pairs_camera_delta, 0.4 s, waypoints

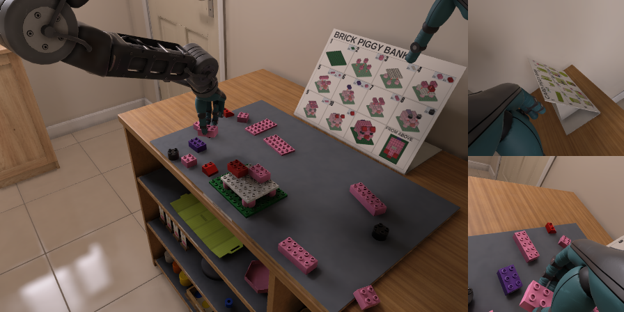R -71 -79 991, -3 88 48, 30 -45 84, 26, tips 15 26 124, 23 67 125, 6 67 125, -10 42 56. L 316 -131 538, 1 82 58, -60 -45 66, 96, tips 15 12 123, 21 -106 124, 4 -106 125, -13 -107 122. Base. Camera 614, -1 -82 -58

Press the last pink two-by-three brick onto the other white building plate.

R: position x=+59 y=+71 z=-101 rotation rx=+4.7 ry=+22.5 rz=+12.4 grip=-15 thumb thumb_x=+3 thumb_y=+31 thumb_z=-12 index index_x=-2 index_y=-17 index_z=-5 middle middle_x=-1 middle_y=-15 middle_z=-6 ring ring_x=+0 ring_y=+0 ring_z=+0 | L: position x=+0 y=+0 z=+0 rotation rx=+0.1 ry=+0.0 rz=+0.0 | base forward=+0 left=+0 turn_left=+0.0
